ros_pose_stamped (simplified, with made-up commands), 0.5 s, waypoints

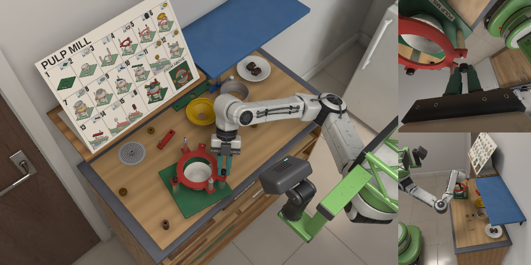R 720 137 168, -40 42 -82, -72 -69 0, 17. Base. Camera 341 601 1359, 39 -36 -85, -68 -74 0
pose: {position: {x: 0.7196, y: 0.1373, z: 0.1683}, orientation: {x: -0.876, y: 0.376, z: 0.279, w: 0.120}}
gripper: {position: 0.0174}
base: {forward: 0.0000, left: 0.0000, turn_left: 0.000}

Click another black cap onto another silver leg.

pose: {position: {x: 0.7205, y: 0.1376, z: 0.1559}, orientation: {x: -0.876, y: 0.376, z: 0.279, w: 0.120}}
gripper: {position: 0.0000}
base: {forward: -0.0002, left: 0.0001, turn_left: 0.001}
